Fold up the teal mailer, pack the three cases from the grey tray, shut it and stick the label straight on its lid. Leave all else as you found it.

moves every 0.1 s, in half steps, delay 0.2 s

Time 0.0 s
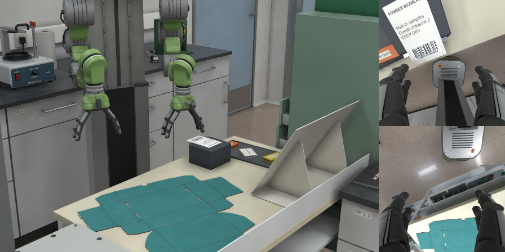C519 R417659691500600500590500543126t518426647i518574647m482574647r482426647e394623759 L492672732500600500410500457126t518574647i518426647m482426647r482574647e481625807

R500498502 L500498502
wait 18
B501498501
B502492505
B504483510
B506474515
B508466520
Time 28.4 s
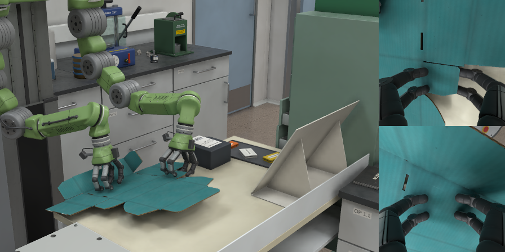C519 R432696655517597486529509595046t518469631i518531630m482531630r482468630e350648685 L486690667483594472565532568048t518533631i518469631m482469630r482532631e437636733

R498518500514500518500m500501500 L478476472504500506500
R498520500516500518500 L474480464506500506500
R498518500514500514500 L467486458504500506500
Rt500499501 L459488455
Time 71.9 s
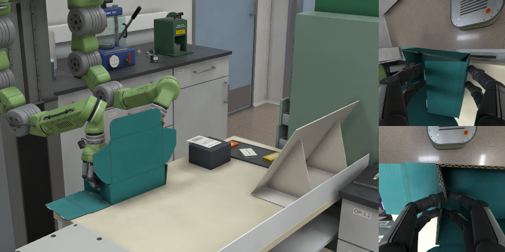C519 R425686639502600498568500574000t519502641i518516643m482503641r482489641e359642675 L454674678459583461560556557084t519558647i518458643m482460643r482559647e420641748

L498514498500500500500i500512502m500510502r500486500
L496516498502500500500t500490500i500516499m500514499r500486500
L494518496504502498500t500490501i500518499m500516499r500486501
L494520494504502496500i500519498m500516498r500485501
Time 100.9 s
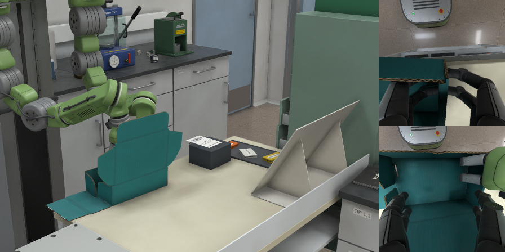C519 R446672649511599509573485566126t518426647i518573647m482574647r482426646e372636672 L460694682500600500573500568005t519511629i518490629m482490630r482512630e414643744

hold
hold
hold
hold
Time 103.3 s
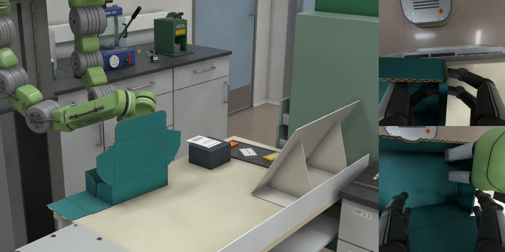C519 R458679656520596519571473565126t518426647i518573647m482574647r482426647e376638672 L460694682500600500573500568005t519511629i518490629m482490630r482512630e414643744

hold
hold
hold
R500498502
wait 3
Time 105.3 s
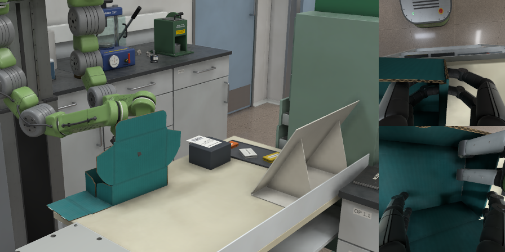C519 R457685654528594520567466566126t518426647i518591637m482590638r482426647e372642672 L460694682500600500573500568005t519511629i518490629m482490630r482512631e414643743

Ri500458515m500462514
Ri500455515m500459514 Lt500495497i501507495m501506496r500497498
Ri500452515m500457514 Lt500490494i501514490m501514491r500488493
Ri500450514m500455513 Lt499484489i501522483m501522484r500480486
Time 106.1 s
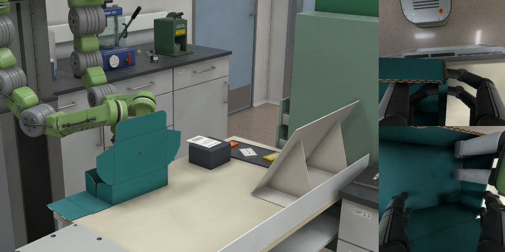C519 R458684655529593521567465566126t518426647i518585642m482583642r482426647e372642672 L460694682500600500573500568005t517511629i518490629m482490629r482511629e415643743

Rm500450510 L500502500502500498500t502483488i501524481m501524482
Rm500449510 L500506500
L500508500504500496500
Ri500448510m500450509 L500512500
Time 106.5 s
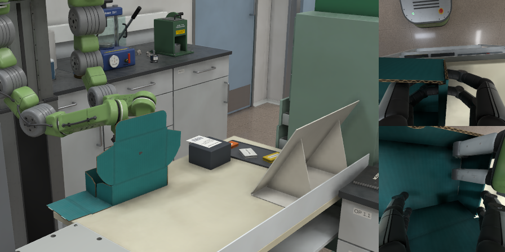C519 R459683655529593521566464566126t518426647i518582643m482580644r482426647e372642672 L460694682501600500573499568005t518511629i518490629m482490629r482511630e414643743

L500514500504498496500
L500516500
L500516500504498498500
hold
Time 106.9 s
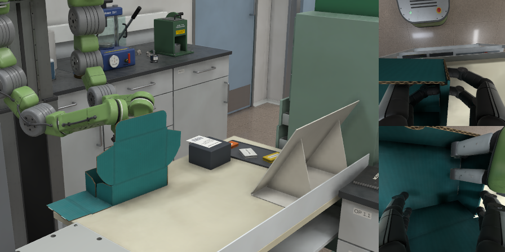C519 R458683655529593521567464566126t518426647i518582643m482580644r482426647e372642672 L460694682504600502573496568005t520511629i518490628m482490629r482511630e414643743

hold
R486542494 L500514500500498502500t499487491i501519488m501519488r500485491
R490532498 L500510500498498504500t499495497i500507496m500507496r500494497
R492524498 L500508500t500501500i500501500m500500501r500500501
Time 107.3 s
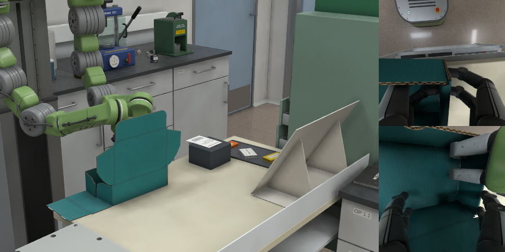C519 R458683655529593521567465565126t518426647i518581643m482579644r482426647e372642672 L460694682504600502574495568005t520511629i518490628m482490629r482511630e414643743

R492520498 L500504500498498502500t500502500i500499500m500499500r500501500
R490520496 L500502500498500504500i500499500m500499500r500502500
R488520494m500461505 L498498500498500504500i500499500m500499500
Ri500462505m500464505 L496498502
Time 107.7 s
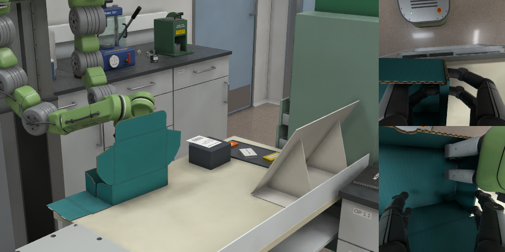C519 R460680657527594519568467566126t518426647i518570648m482569648r482426647e374640673 L460694682502600500573499568007t519512629i518489629m482489629r482512630e414643743

Ri500467504m500470504 L494500506t500499500
R486530494i500469504m500473504 L492500510m500502499
Ri500471504m500475503 L490500510m500503499
Ri500473504m500478503 Li500502499
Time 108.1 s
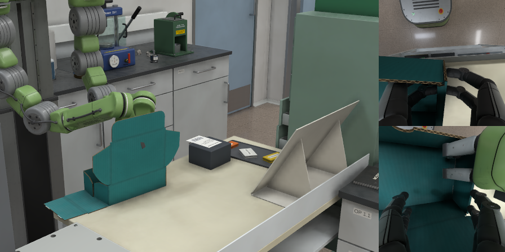C519 R460679657526595518568469566123t518426647i518565649m482563650r482426647e375640673 L459694683500600500573500568009t519512629i518487629m482486630r482513630e413643744

Ri500475504m500481503 L498500500m500504498
Ri500478504m500484503 L504500494m500505497
Ri500479504m500486503 L508498490
R490528496i500481504m500488502 L508498490m500505497
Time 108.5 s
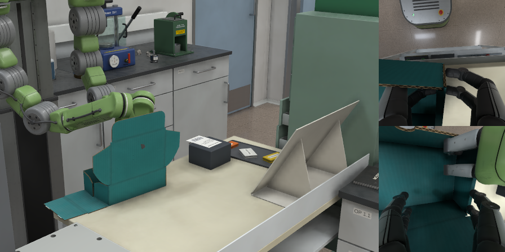C519 R460680656525595518569469566123t518426647i518565650m482562650r482426647e375640673 L458694683500600500573500568008t519512629i518488629m482486630r482513630e413643744

R490528496494500510500i500482504m500489502 Li500502499
Ri500483504m500491502
Ri500484504m500492502 Li500502499m500505497
R492524500i500485504m500494502 Lt499502502i500498501m500501500r500498501
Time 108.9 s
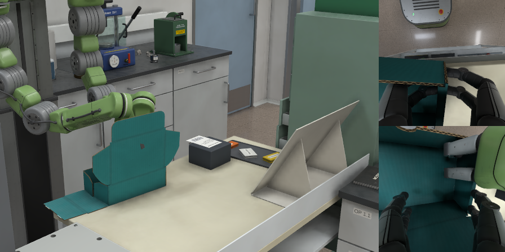C519 R459680656525595518569469566125t518426647i518567649m482565650r482426647e375640673 L459694682500600500573500568008t519512629i518488629m482488629r482513630e414643744

R490512500494506510500i500486503m500495501 Li500498502m500499501r500496501
R488496500494510510500i500487503m500496501
R490464500i500488503m500497501 L504498500m500499501r500495500
R488438498i500491502m500499500 Lr500495500
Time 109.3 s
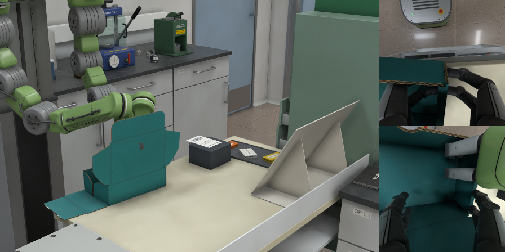C519 R458680656524596517571471564126t518426647i518568649m482567649r482426647e374640673 L459694682500600500573500568010t518514630i518487630m482487630r482511631e414643743

R456446485492496508500i500507498m500507498 Lt500499500r500499500
R416474467488492514500i500514496m500509497 L496498502t500492496i500510495m500510495r500490494
R397492459488490518500i500515495m500509497 L490498504500498500500t500486492i500519488m500520488r500482486
R395496457488490518500 L486500506500494500500t500483488i500524482m500526481r500476479
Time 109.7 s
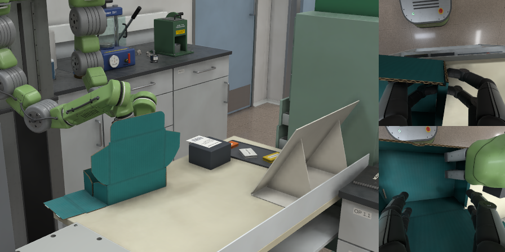C519 R451670653519597512572477565120t518426647i518561651m482567649r482426647e372638673 L460694682500600500573500568011t518513631i518487630m482485631r482508631e414643744

R393496455488490518500 L480500508500492500500t500486490i500523483r500476480
R395496455488490518500 L476500512500490500500m500524482
R397502453492492514500 L478500512500490500500
R399508449496494510500 L482500510500492500500m500523483
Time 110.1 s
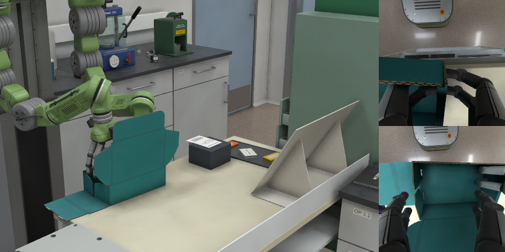C519 R429669643507600505569492572126t518426647i518573647m482574647r482426647e360635674 L457694683500600500570500571004t518509629i518489629m482488630r482508630e412644746

R401516443500496502500 L488504506
R405522439504498498500 L496508502500498500500
R407524437508500496500 L498508500
R407524435508500496500 L498508502
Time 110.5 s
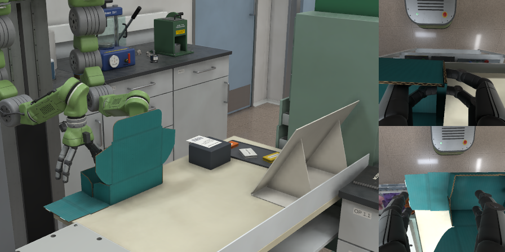C519 R408671631504600503566495575126t518426647i518574646m482574647r482426647e349636675 L454694685501600500567500574004t518509629i518489629m482488630r482509630e410644748

R407524437506500494500
R407524439506500494500
R407522439506500494500
R411526441506500496500
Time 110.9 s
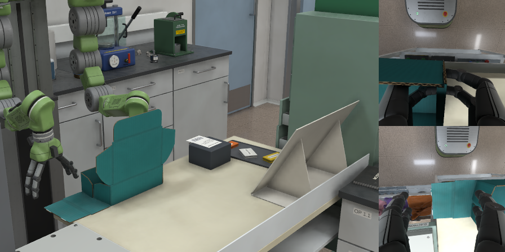C519 R388676617508599509566487574126t518426647i518574646m482574647r482426647e344637673 L454694684501600499566500575004t518509629i518489629m482488630r482509630e410644748

R431552449 L498508504
R455572463500500500500
R478552480
R494520494
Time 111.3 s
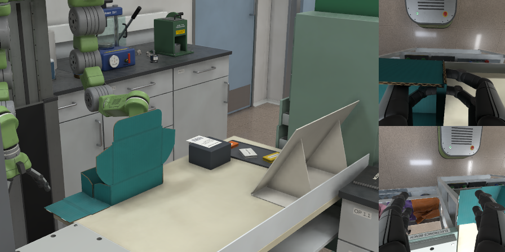C519 R372685605511598514565482574126t518426647i518574646m482574647r482426647e341640668 L454694684501600499566500575004t518509629i518489629m482488629r482509630e410644748

hold
hold
hold
hold
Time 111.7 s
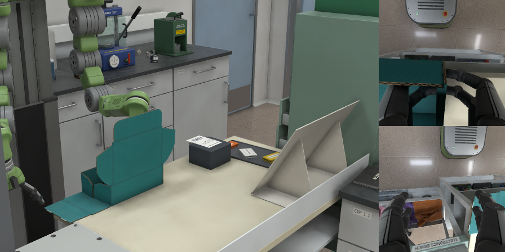C519 R370690603511598513565482574126t518426647i518574646m482574647r482426647e341641668 L454694684501600499566500575004t518509629i518489629m482488629r482509630e410644748

R502498502
hold
hold
hold
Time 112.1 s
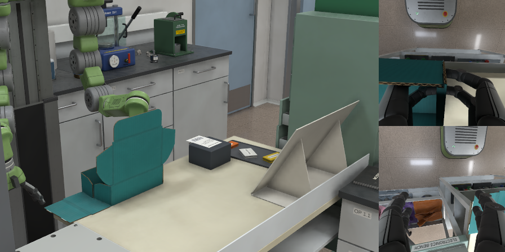C519 R370690603511599513565483574126t518426647i518574646m482574647r482426647e341641668 L454694684501600499566500575004t518509629i518489629m482488629r482509630e410644748

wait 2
R498542504500502500500
R498580508500504500500
R502576510 Lt501488492m500523484
R508550512
R510522514
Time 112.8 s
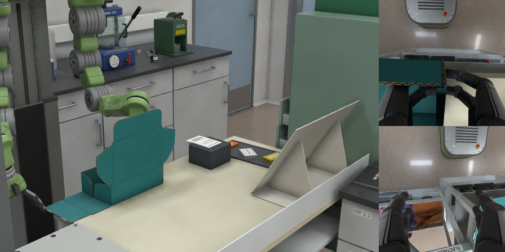C519 R370701604511598513567482573126t518426647i518574646m482574647r482426647e341645669 L454694684501600499566500575004t518509629i518489629m482488629r482509630e410644748

R510498514
R510470512496500502500
R508444510494500506500
R512420514490500510500
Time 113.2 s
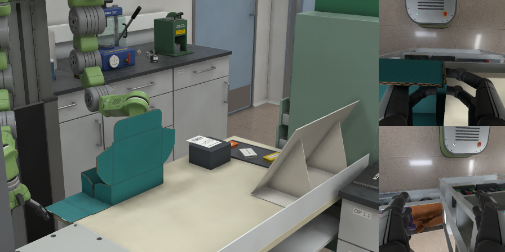C519 R372704606511599513567483572126t518426647i518574646m482573647r482426647e341646672 L454694684501600499566500575005t519509629i518489629m482488629r482509630e410644748

R518408522486500512500m500502499
R524408528488500512500
R530418534492500508500m500503498
R532438536500498502500m500504498e504462510 Lr500475479e500504502
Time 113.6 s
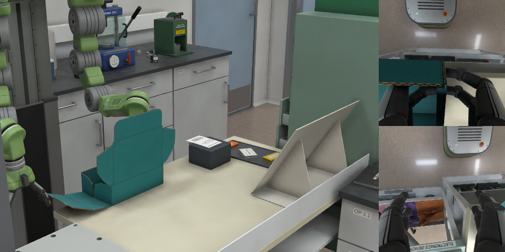C519 R375687609504600504568494573126t518426647i518574646m482572648r482426647e341641675 L454694684501600500566500575005t519509629i518489629m482488629r482509630e410644748

R530456534504498498500m500505498
R518476522504500498500
R506492510
Rm500503499
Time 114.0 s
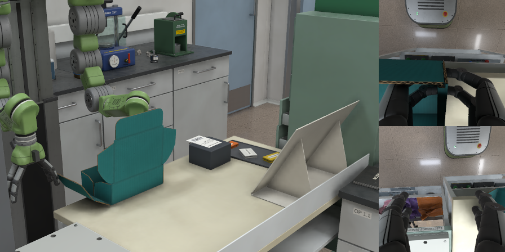C519 R381675615503600503568496574126t518426647i518574646m482574647r482426647e342636677 L454694684501600499566500575005t519509629i518489629m482488629r482509630e411645747

hold
R506498506502500498500t500503500i500497500m500498500r500503500 Le500514500
R530498528508498492500t500509500i500491500m500491500r500508500e502496502 Le500516500
R555498549516498484500t500512500i500488500m500487500r500512500e502486506 Le500512500
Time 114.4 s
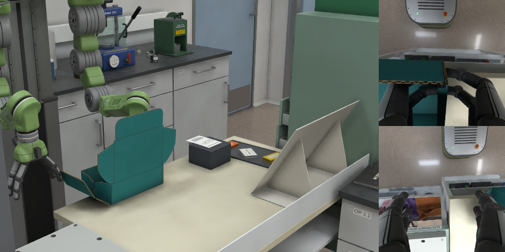C519 R381675616503600504568495573126t518426647i518574646m482576646r482426647e342636677 L454694684501600499566500575005t519509629i518489629m482488629r482509630e411645747

R563498551522498480500t500511500i500488500m500489500r500511500e504488500
R559502541524498480500t500508500i500489500m500490500r500511500e508500492
R556504531522500480500t500506500i500488500m500489500r500511500e512508484 Le498496504
R558504527522500480500t500505500i500488500m500490500r500511500
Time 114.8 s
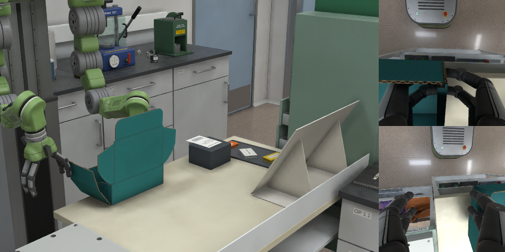C519 R393675625514598517565478573106t518439647i518560647m482560647r482439647e343634676 L454694684500600499566500575005t519509629i518489629m482488629r482509630e411647747

R556500523520500480500t500505500i500488500m500490500r500511500
R554498521518500482500t500507500i500488494m500490496r500511497
R556498533514500486500t500508500i500488490m500490492r500511493
R559502547510502490500t500509499i500495493m500495494r500510489 Lt499488492i500524482m500522485
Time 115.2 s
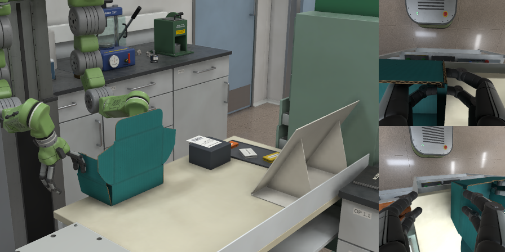C519 R405675631528591532561458568085t518446647i518546647m482547647r482452647e346637672 L454694684501600500566500575005t519509629i518489629m482488629r482509630e411646747

R551510549t500509496i500497494m500497493r500505493
R541518545502500498500t500509492m500502496r500502495
R531520538t500508491i500500498m500504498r500501498
R524516530t500507501i500492498m500495498r500510497
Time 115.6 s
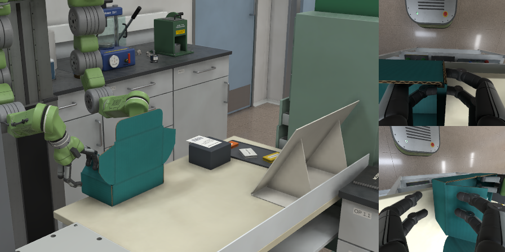C519 R417676640533587537558450564063t518457645i518535637m482532637r482464637e348641674 L454694684501600500566500575004t518509629i518489629m482489629r482509630e411646747

R520510524t500513502i500481494m500484495r500519494
R516506520t500516500i500477492m500479492r500523492
R510502516t500496499i500507502m500507502r500496501
Rt500497492i500518505m500517505r500494502
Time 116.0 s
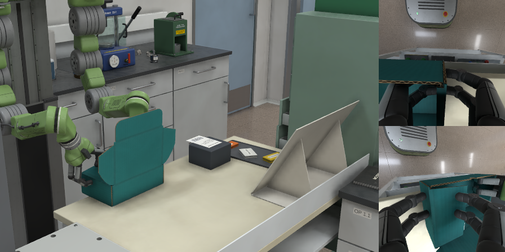C519 R421679645533587537558451564044t518465643i518525633m482526633r482468635e348642675 L454694685501600500566499575004t518509629i518489629m482489629r482510630e411646747

Rt500497491i500524506m500523506r500492502 Lt500486490i500522484m500522484r500474481
Rt500502491i500517503m500516503r500496502
Rt500503494i500511501m500510501
Rt500503497i500503500
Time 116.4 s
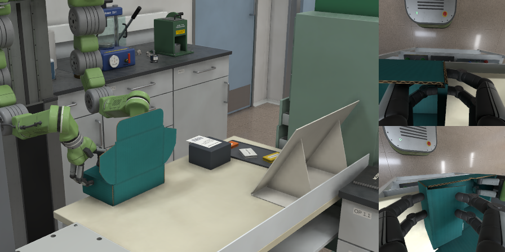C519 R423679647533587537558451565061t518461635i518538637m482538636r482462635e348643676 L454694685501600500566500575004t518510629i518489629m482489629r482510630e411646747

Rt500504498i500495499m500501500r500501501
Rt500504500i500492499m500499500
Rt500504501i500491499m500496499r500502501
Rt500503502i500492499m500493499r500503501
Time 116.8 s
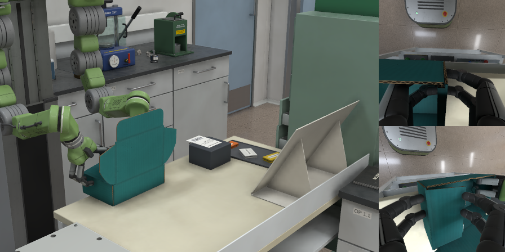C519 R423679647533587537558450565064t518463632i518543637m482544637r482461636e348643676 L454694685501600500566500575004t518510629i518489629m482489629r482510630e411646747

Rt500503502i500493499m500493499
R500506504t500501504i500493495m500492496
R502512506498500502500t500500504i500494495m500492495r500502500
R504518506492498506500i500495496m500494495
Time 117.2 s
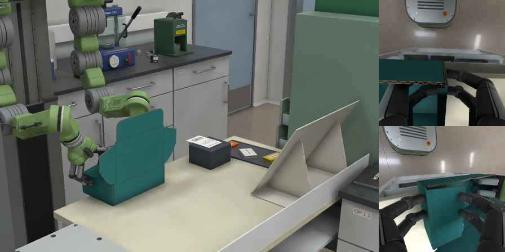C519 R423679646533587537558450565057t518463634i518536636m482538636r482462636e348643676 L454694685501600500566500575004t518510629i518490629m482489629r482510630e411646747

R502526506484498514500i500496498m500495497
R500532504478500520500m500495499
R498534502476500524500i500495500m500495500
R496530500474500524500i500495500m500495500
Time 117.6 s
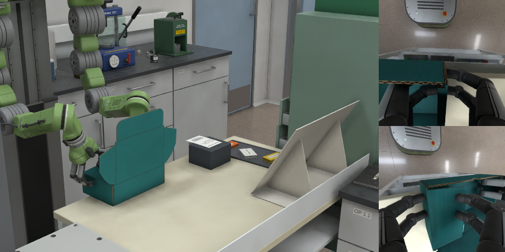C519 R423682646526592529561461569052t518463636i518531631m482531631r482463635e350642677 L454694685501600500566500575004t518510629i518490629m482489629r482510630e411646747

R494528496472500524500t500507496i500495498m500496498r500508498
R492528494472500524500m500497498
R492526494478500520500t500507495i500496499m500496499r500508496
R492522494484500514500t500503497
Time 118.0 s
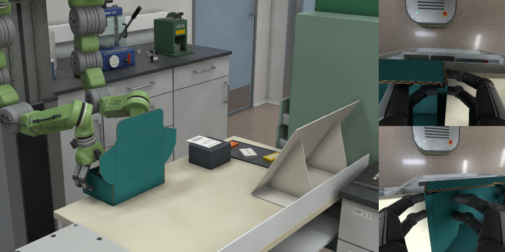C519 R422688646508599510566487574043t518466635i518525629m482526629r482467635e352642679 L454694685501600499566500575005t518510629i518489629m482489629r482510630e411646747

R492518492t500502497r500503497
R492516492t500505497i500494500m500494500r500506496
R492510492t500505498
R492506492m500495500
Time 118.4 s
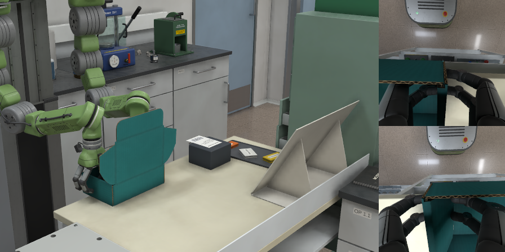C519 R420693644500600500566500575036t518471631i518523629m482523629r482473631e353642679 L454694685501600499566500575005t518510629i518489629m482489629r482510630e411646747

Rt500503499i500495499m500495499r500503499
Rt500503500i500495499m500495499r500503500
R498500500i500494498m500494498r500504499 L498500500500500500500
Rt500504500i500493498m500492498r500505499
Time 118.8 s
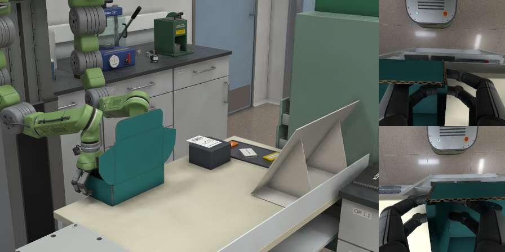C519 R420694643500600501566499575027t518477629i518519629m482519629r482478629e352643679 L454694685501600499566500575005t518510629i518489629m482489629r482510630e411646747

Rt500504499i500492498r500506499
Ri500492497m500492497r500507498
Rt500505498i500491496m500491496r500508497
Ri500491496m500491496
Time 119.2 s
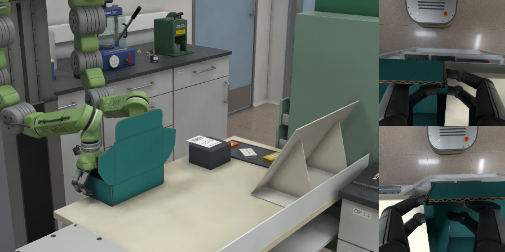C519 R420693643500600501566499575024t518478630i518518629m482518629r482478629e352643679 L454694684501600499566500575004t518510629i518489629m482489629r482510630e411646747

Rt500506497i500490495m500490495r500509496 L500500502
R496500498r500510496 L500504502t501487491i500521485m500521484r500476482
R492500494t500506497i500489495m500489495 L498508502502502502500t501488492i500520486m500520486r500477484
R492500494t500506497i500488494m500488494r500511495 L498508504502504502500
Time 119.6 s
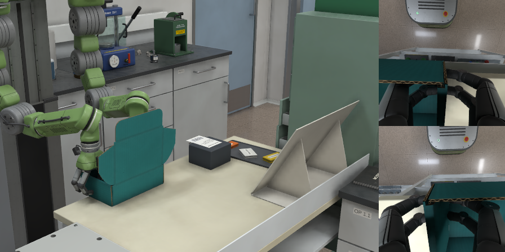C519 R419694643500600501566499575022t518479629i518517629m482517629r482479629e352643679 L454694684501600499566500575004t518510629i518489629m482489629r482510630e411646747

R494498494t500506497i500486493m500487493
Rt500506497m500486493r500511495 Li500520487m500519487r500478485
R494496494t500507497i500485492m500485492r500512494
Ri500484492m500484492
